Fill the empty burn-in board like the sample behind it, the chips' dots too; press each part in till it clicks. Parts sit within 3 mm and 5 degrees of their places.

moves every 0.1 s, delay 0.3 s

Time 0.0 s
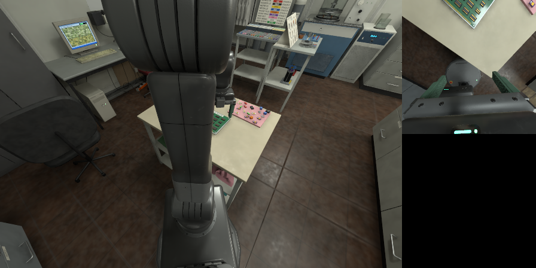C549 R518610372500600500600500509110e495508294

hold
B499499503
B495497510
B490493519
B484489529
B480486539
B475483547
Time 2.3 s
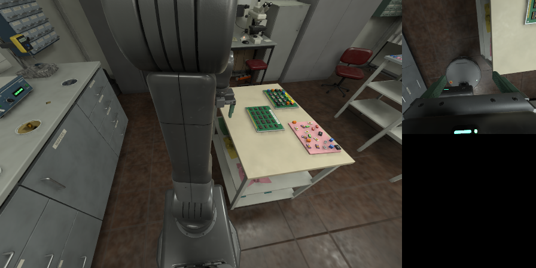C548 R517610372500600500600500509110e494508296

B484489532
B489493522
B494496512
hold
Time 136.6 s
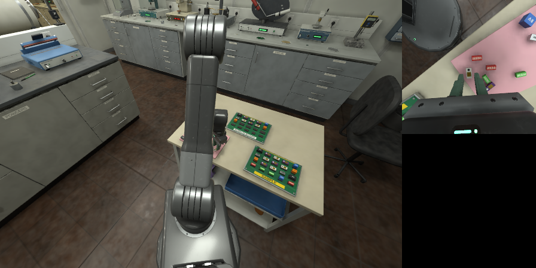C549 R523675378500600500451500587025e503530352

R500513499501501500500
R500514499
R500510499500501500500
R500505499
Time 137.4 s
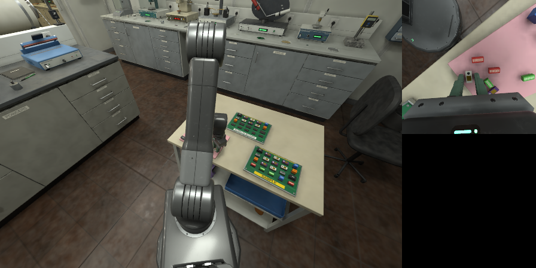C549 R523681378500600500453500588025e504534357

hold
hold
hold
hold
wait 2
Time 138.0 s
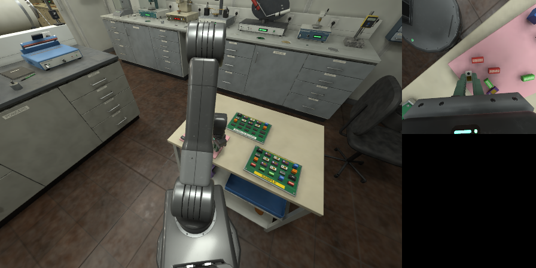C549 R523681378500600500453500588014e504534357

R500494499
R500487499
R502483500
R505482503500502500500
R514484511500507500500
R523487518500512500500
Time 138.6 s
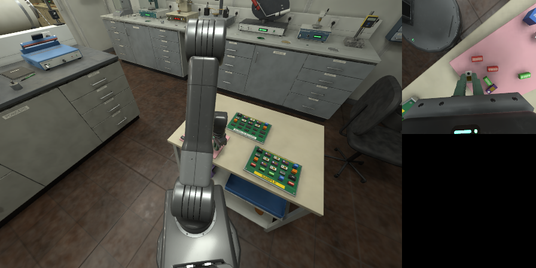C549 R523677378500600500453500588014e503532355

R535492527500518500500
R543495534500522500500
R547498538500524500500
R547499538500525499500
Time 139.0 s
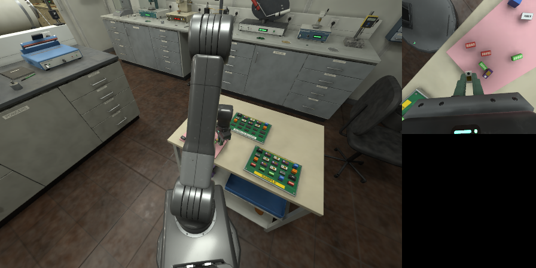C549 R531671384500600500465500594014e506529351

R547499537501524499500
R547499537501524499500
R547499537501524500500
R546500536500524500500
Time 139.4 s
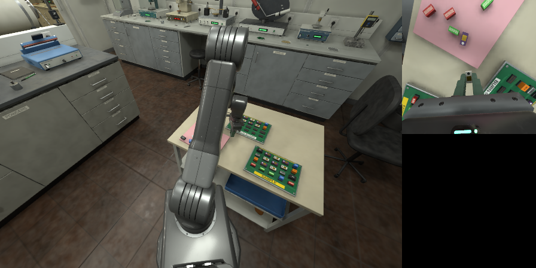C549 R551670401500600499500501600014e517536356

R541500533500522499500
R535501528500518499500
R526502521501513500500
R518504514501509500500
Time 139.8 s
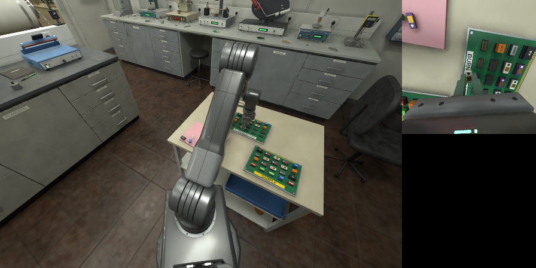C549 R571671417499600499536501593014e528546363

R510503508501506499500
R504503503500503499500
R501501500
hold
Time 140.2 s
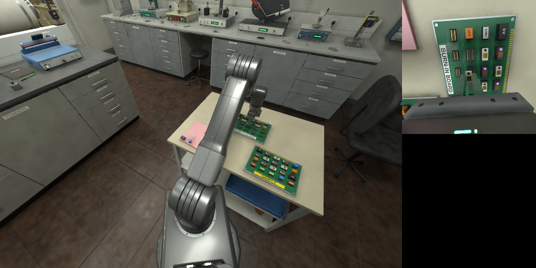C549 R582672425500600500552500585014e535556368

hold
hold
hold
hold
hold
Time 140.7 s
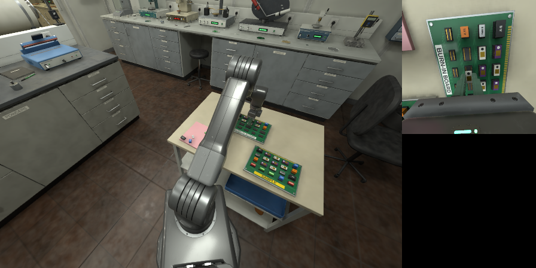C549 R582673426500600500554500584014e535558369

R498499499
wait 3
R500505499
R500510499
R499511500
R499507500
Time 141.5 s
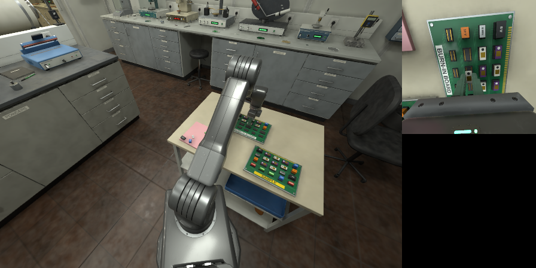C549 R582673426500600500554500584014e535558369

R499506499
R500506499
R500508499
R499509499
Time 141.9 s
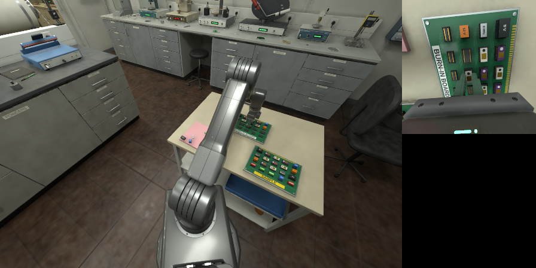C549 R582677426500600500553500584014e536560370

R499514499
R499518499
R499519499
hold
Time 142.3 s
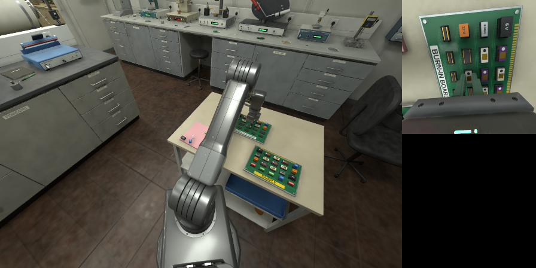C549 R583679426500600500554500584014e537562371

hold
R499508499
R499501499500501501510
R499499499500500500507
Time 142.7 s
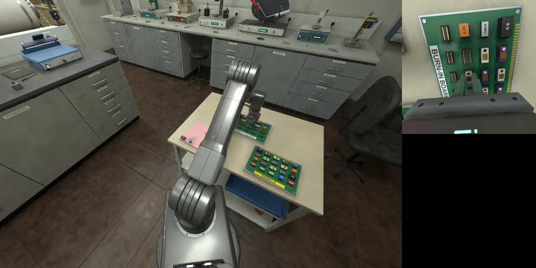C548 R583679427500600500553500585014e537562372

R499499499500500500500
hold
R500498499
hold
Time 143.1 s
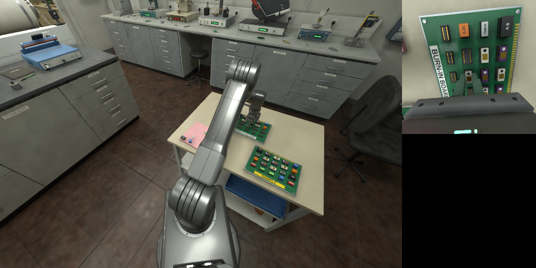C549 R582679426500600500553500585024e536561371

hold
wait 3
R499494499
R499489499
R496486499
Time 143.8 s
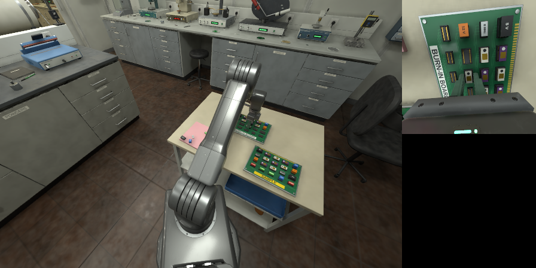C549 R582679426500600500554500584021e536561371

R492485497500502500503
R481486494500505500500
R468489492500507500500
R452493489500510500500
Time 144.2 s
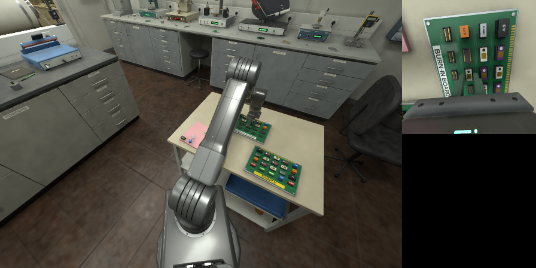C549 R582676426500600500554500584021e535559369

R440496485500513500500
R435497483500514500500
R435499483500515500500
R435499484500515500500
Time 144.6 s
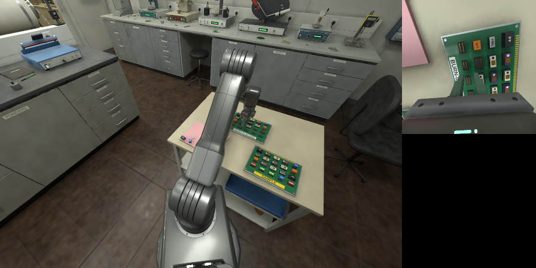C549 R569671422500600500562500578024e528550367

R435499484500514500500
R435499484500514501500
R436500484500515501500
R436500484500515501500
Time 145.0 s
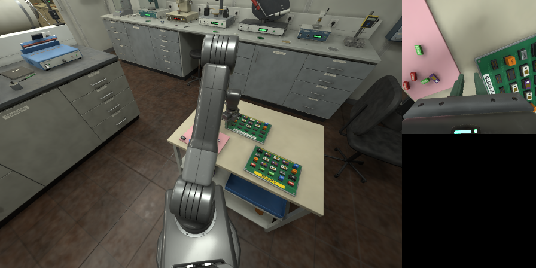C549 R541671416500600500578499563024e512541363

R436499484500514500500
R442500485499513500500
R451503487499511501500
R464506491500508501500
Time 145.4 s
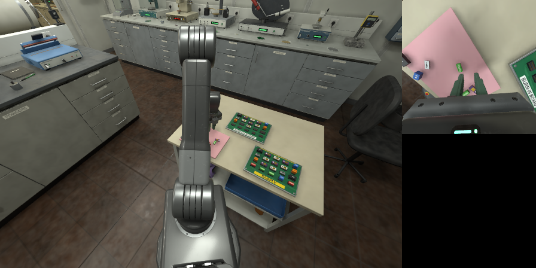C549 R513671409500600501590500544024e496535360

R475507494500506501500
R486507496500504501500
R493506497
hold
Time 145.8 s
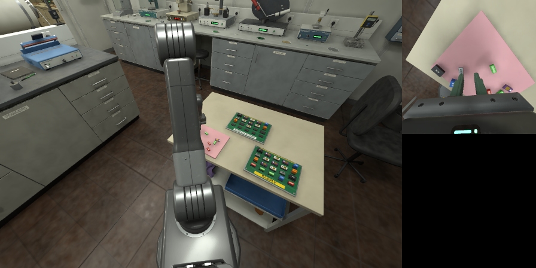C549 R492672404500600500596500529024e483534357

R499500499500500500500
hold
hold
hold
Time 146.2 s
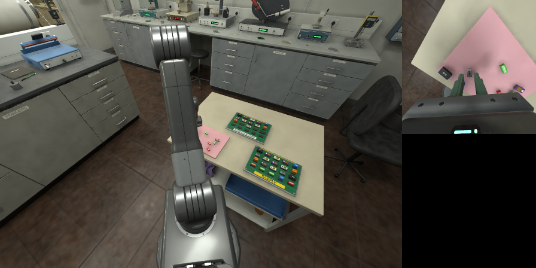C549 R487675403500600500597500525024e480535358

hold
R501500500
R502500500
hold
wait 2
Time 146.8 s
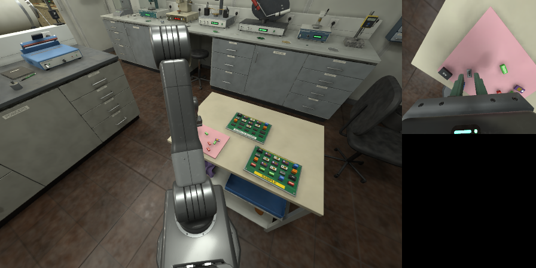C549 R487675403500600500597500525024e480535358

R500506499
R500512499
R500513499
R500510500
R500505499
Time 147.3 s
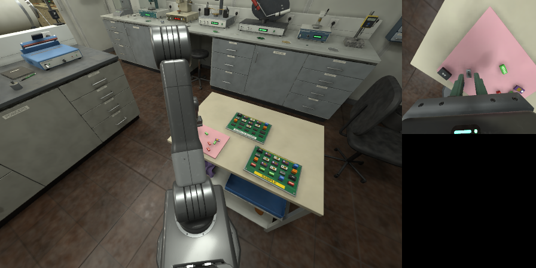C549 R488676403500600500597500525024e480536359

hold
hold
R501500500500500500476
hold
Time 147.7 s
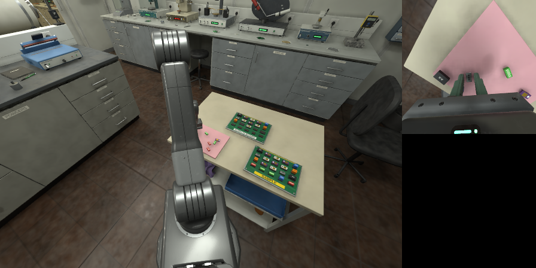C549 R488680403500600500597500525024e479539362

R500499499
hold
hold
hold
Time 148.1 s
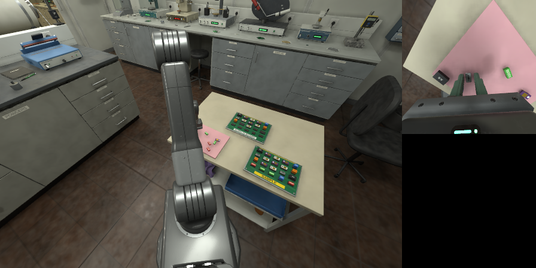C549 R488681403500600500597500525024e480539362

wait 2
R500494500
R501487500
R503482499
R507481500500499500500
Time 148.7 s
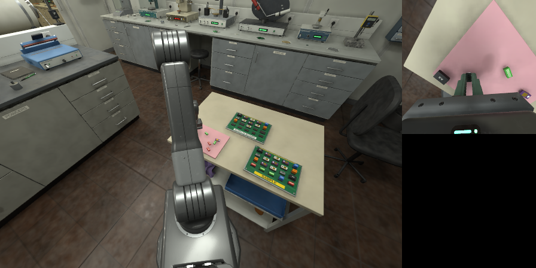C549 R488680403500600500597500525012e480539362

R518484502500496500500
R531488504500494500500
R546492506500491500500
R557495508500489500500
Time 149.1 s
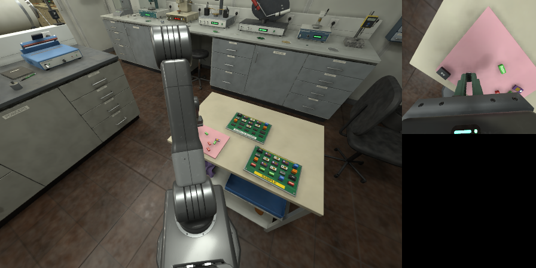C549 R489674403500600500597500526012e481535358

R562497509501488500500
R563499509501487499500
R562500508500487499500
R562500508500487499500
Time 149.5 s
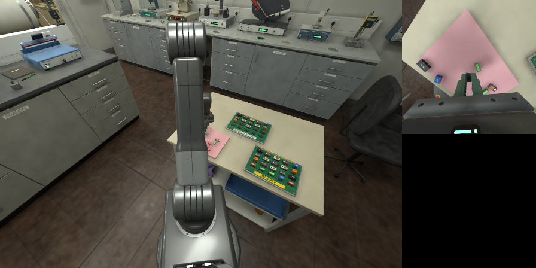C549 R507670406499600500592501538012e493534358

R562499509500487499500
R562499509500487499500
R561499509500488499500
R561499509501488500500
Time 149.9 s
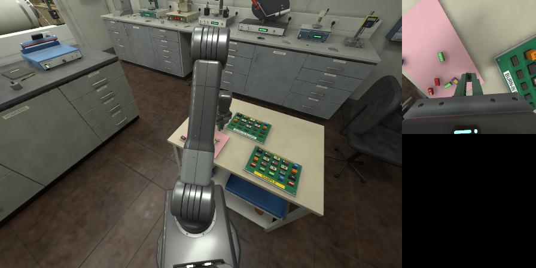C549 R534670410499600500583501555012e509537360

R561499509501487500500
R561500508500487499500
R555500507500489499500
R547501506500491499500
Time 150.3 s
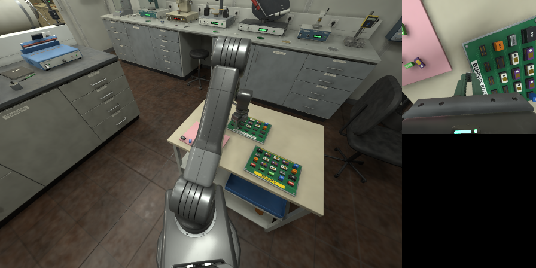C549 R561670414499600500571500570012e524544363

R535502505501493499500
R523504503501495499500
R512504501500497500500
R506503501
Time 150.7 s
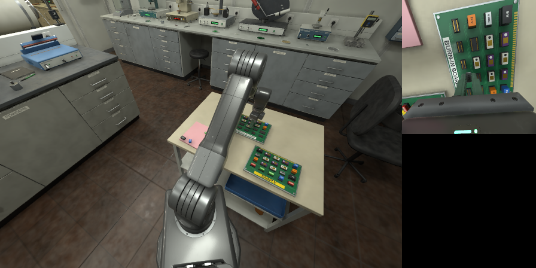C549 R585670418500600500559501581012e537553364

hold
hold
hold
hold
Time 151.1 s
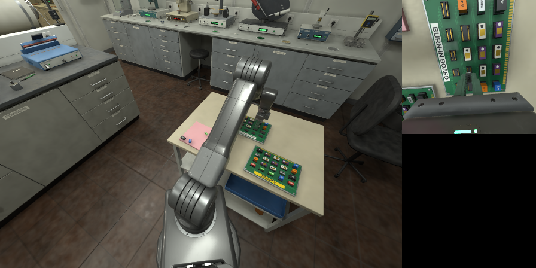C549 R593672419499600500554500584012e541558365

hold
R498498499
hold
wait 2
R499505499
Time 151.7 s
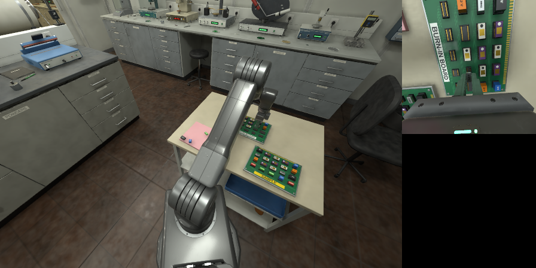C549 R592672419500600500554500584012e541558365

R499511499500499500500
R500511500
R500508500
R499506499
R499505499
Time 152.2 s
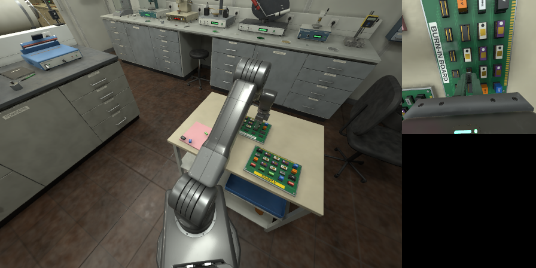C549 R592675419499600500554500584012e542559366

R499507499
R500510499
R499514499
R499518499
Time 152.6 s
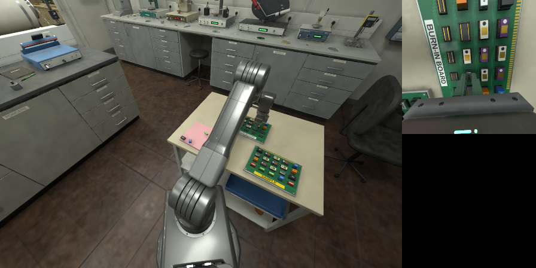C549 R592678419499600500554501584012e542561367

R499518499
R499518499500500500500
hold
hold
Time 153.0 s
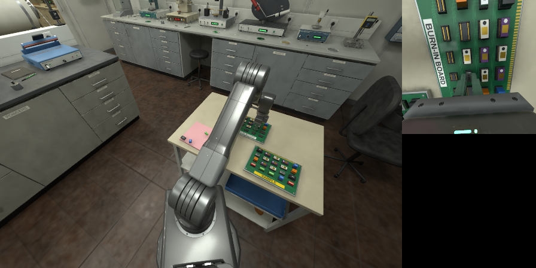C548 R593679420500600500553500585012e543562369

R499508499
R499501499499500500510
R499499499500500500507
hold
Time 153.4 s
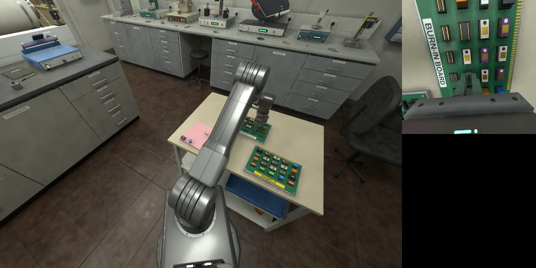C548 R593679420500600501553499585012e543562369

hold
hold
hold
R499494499
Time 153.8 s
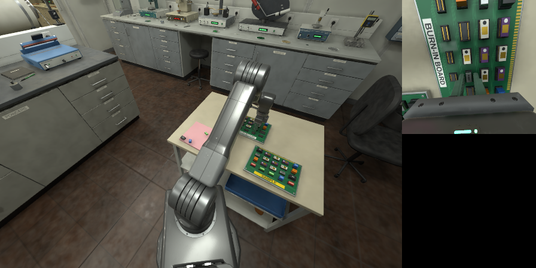C549 R593679419500600500553500585019e542561367

R499489499
R497485499
R492485498500501500511
R481487496
